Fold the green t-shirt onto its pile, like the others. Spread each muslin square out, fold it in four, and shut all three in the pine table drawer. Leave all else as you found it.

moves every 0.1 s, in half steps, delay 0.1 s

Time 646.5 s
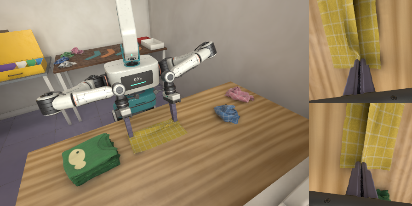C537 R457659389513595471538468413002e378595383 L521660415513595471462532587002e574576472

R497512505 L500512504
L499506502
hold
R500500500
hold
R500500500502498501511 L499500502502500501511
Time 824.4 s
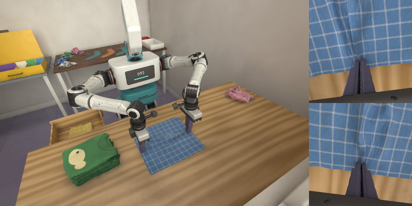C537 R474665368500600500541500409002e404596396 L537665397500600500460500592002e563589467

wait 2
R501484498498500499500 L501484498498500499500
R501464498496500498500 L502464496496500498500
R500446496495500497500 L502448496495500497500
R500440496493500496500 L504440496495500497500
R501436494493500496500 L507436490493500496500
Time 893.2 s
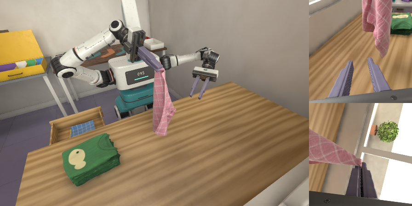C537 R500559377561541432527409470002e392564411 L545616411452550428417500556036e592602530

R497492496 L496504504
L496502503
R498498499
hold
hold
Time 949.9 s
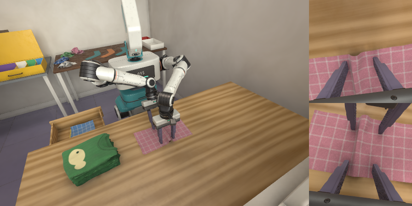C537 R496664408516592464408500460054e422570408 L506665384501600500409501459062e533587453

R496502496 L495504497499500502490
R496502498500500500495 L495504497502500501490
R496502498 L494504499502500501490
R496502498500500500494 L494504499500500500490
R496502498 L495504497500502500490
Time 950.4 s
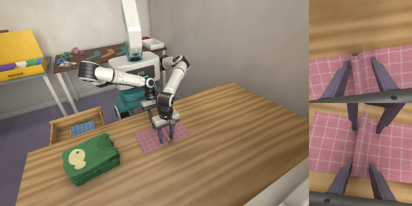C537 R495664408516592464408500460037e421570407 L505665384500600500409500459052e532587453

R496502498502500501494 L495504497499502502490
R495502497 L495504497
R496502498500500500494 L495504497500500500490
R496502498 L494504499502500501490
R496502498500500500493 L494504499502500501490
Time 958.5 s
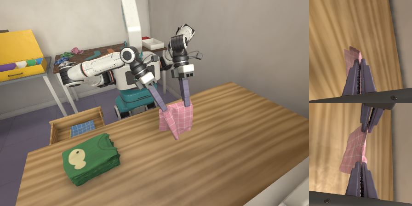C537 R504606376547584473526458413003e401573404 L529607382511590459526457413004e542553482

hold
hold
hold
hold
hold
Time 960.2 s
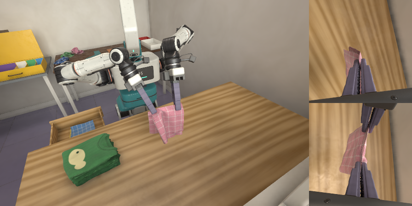C537 R490606372544584469517458411003e391573410 L516607375507590458517457411004e539553473

L498500499 B500500443
B500500438
B500500433
B500500428
B500500425
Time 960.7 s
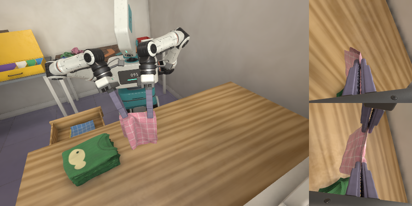C537 R458606367536584460497458409003e370573427 L484607365497591458497458410004e528553455

R497500501 B500500422
B500500420
B500500418
R500500500 B500500417
L500498500 B500500417
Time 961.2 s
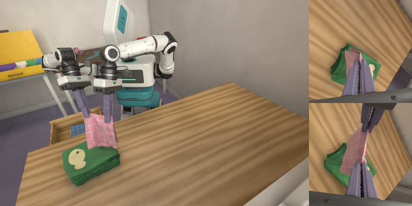C537 R416606373523584451470458414003e349573456 L440607363485591460470458414004e509553436

B500500419
B500500420
L500500500 B500500422
B500500424
B500500428
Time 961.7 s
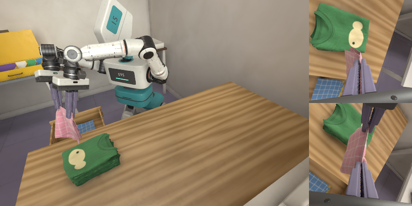C537 R376606391507584446446458427003e338573491 L396607375474591467446458428004e484553423

B500500433
B500500438
B500500442
R501500498 L501500498 B500500448
B500500455
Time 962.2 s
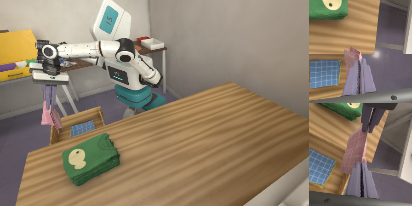C537 R349606415493584446429458443003e337573521 L364607394466591474429458443004e461553419

B500500462
L503500499 B500500469
B500500476
R501500498 B500500483
L501500498 B500500491
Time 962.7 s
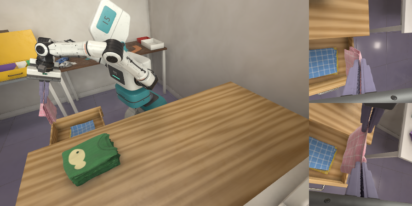C537 R337606430486584448422458454003e340573536 L349607407463591479422457454004e449553419

R501500498
L501500498
hold
hold
hold
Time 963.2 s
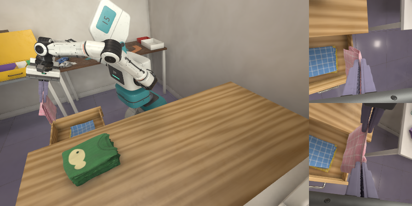C537 R336606432485584448421458455003e340573538 L348607408462590480422457455004e448553418

R500500500
hold
R499506502 L499506502500502500500
R500516504500502500500 L498516504498504499500
R499526506 L498524504498506499500
R499530506500502500500 L497530505498506499500
R499532506500502500500 L496532504498506499500
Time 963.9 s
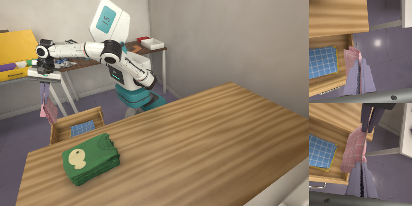C537 R336610432484584448421458456003e340574539 L347611409462590480420457458004e448553418

R499534506500502500500 L497536505498506499500
R498538508500502500500 L497538505498506499500
R498540508500504500500 L497540505498506499500
R498542508 L497542505498506499500
R499544506 L497544505500506500500
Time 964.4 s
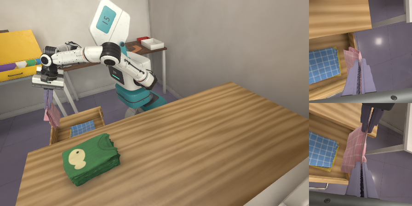C537 R336620434483584448420458458003e337578542 L346621411462590481417457463004e447555416

R502546505500502500500 L499546506498508499500
R502550505 L500548504498506499500
R500550504500502500500 L501552503498506499500
R500552504e496512504 L499554502498506499500e491522482
R503556504500502500500 L499554502498506499500e491526478
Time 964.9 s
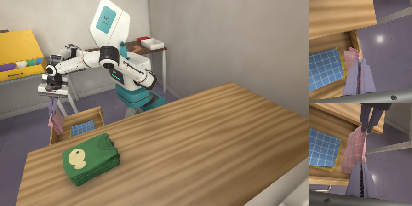C537 R336634436482584449419458459003e335583544 L346635412461590482415458469004e445558414

R501556503500502500500 L501556503498506499500
R503556504 L501556503498506499500
R504558504500502500500 L504556502498504499500
R509556505 L509556505498504499500e494522481
R517552506 L517554506498504499500e499522479
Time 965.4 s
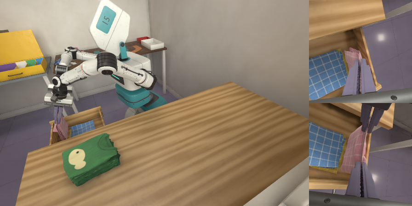C537 R337649437481584449419458460003e333588544 L347650413461591482413458474004e442563410

R529544513501500498500 L528546512500504500500
R540532518502500496500 L540532518499504497500
R546526521502500496500 L547524522500504496500
R546528521503500495500 L547526522501502494500
R542530519504500493500 L545530518504502493500
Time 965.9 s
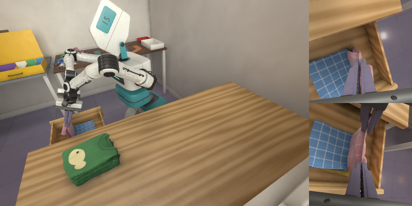C537 R346660441483585450418460460003e332591544 L356661417463591483411460478004e444564407

R540532518504500493500e498502499 L541532516504502493500
R531524514503500495500e499502497 L529524513503500495500
R514510507 L514512507
hold
L500500500499500497500
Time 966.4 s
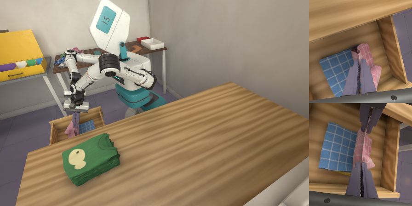C537 R354665444487587452416464459003e332593544 L364666420466593485410464477004e446564406

hold
hold
hold
hold
R510504503 L510502503
R520506505501500498500 L520506505501500498500
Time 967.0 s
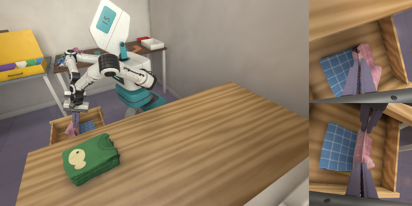C537 R354665444487587452416464459003e332593544 L364666420467593485409465477004e445564407

R526508506 L524508505
R526510506502500496500 L526512506502500496500
R526514506 L526514506502500496500
R523514507502500496500 L526514506502500496500
R521514506502500496500 L522514505502500496500
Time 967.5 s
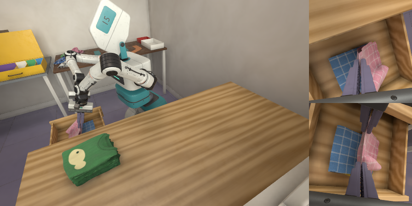C537 R361668446489587453415467459003e332594542 L371669422469594486409467477004e447563406

R518514505502500496500 L519514503502500496500
R510510503 L511508501502500496500
R504502502501500498500
L502500501
hold
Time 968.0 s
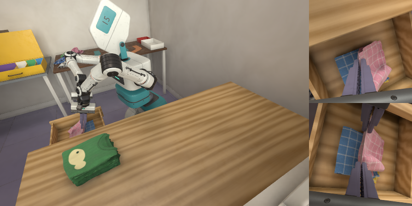C537 R364671447491588454414469459003e332595540 L374671423472595487408469476004e448563405

L500500500
R500500500
R500502500 L500502500
R504508502 L504508502
R509516505501500498500 L509516505501500498500e496512491
R510522507500500496500 L512522508502500496500e493522483
R512526508500500496500 L511526505502500496500e492524485
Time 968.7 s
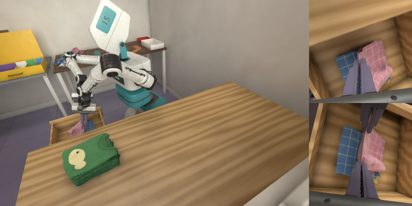C537 R365672447491588454414470459003e332596540 L375673423472595488408470476004e448564404

R512528508502500496500 L512528508502500496500e492526485
R512528508502500496500 L512530508502500496500e496532478
R512530508502500496500 L511528505e497536476
R512528508 L510528507501500498500e495536479
R510524507 L510524507e495530484
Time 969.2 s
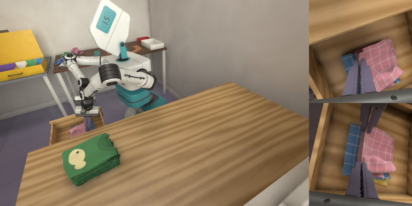C537 R368680449495589455413474458003e331600540 L378681425475596489407473476004e446572399

R508520506 L508520506e496522489
R504510504 L505512503e498514495
Le499506497
R500500500
hold
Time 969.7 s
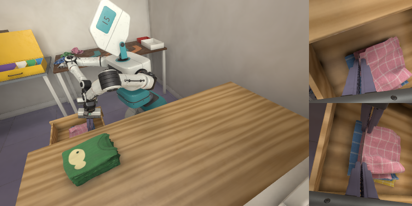C537 R370684451495589455413474458003e331602539 L380685427476596489407474476004e445577396

hold
hold
R505496503500500500515 L505496503500500500514e504504497
R511494505500500500527 L511494505500500500526e508506493
R514492507 L516492508e510500494
R516490508500500500533 L519492507498500499534
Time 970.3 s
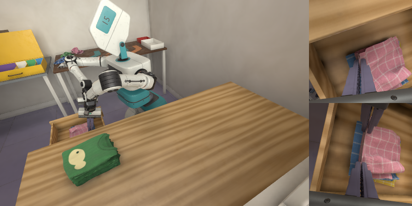C537 R371683451495589455413474458005e331602539 L381684427476596489407474476004e446578395

R519490507 L519490507
R519488507 L518488509
R519480507e502484496 L518480509
R518472509e503478499 L518472509
R515460505e504470502 L515460505
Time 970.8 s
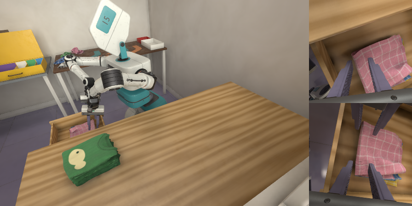C537 R376680453495589455413474458038e331600538 L386681429476596489407474476038e449575395

R509448505e505466507 L510446503501500498503
R504432502e510456512 L502430501
R496420498 L494420499
R488414494 L487416495
R484422492 L484422492
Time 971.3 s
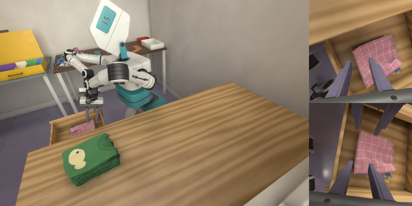C537 R378664454495589455413474458038e333590541 L387665430476596489406474476041e457568396

R489452495 L489452495
R495484497
hold
hold
hold
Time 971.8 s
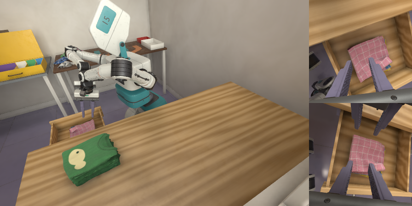C537 R375653453495589455413474458038e334586543 L385654429477597489406474476041e460566397

hold
R487504491503500499500
R473508482505502498496
R463514475508502497500
R457518469509502496491
R453524465509504496500
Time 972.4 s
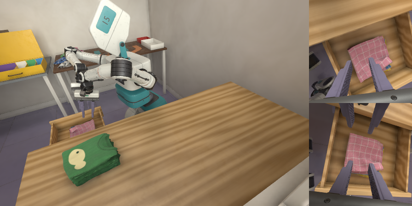C537 R370654450496591458412477458038e334587541 L385654429477597489406474476041e460566397

R449530463511504496495e501512467
R451538464512504495500
R455542466512504495497
R459546470511504496500
R464548473510504498500
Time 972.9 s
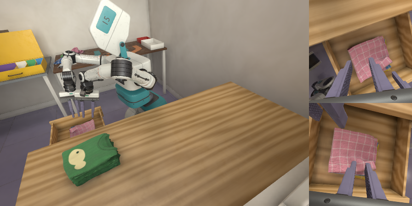C537 R357664440500595469410486459021e334592532 L385654429477597489406474476041e460566397

R470550476508502497500
R477550479508502497497
R482546486505502498500
R487536491504502500500
R492520494
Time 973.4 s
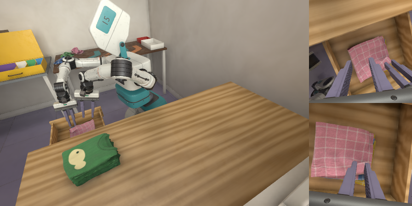C537 R350677434502597477409493460018e335600522 L385654429476597489406474476041e460566397

hold
hold
hold
R496514503
R495528506
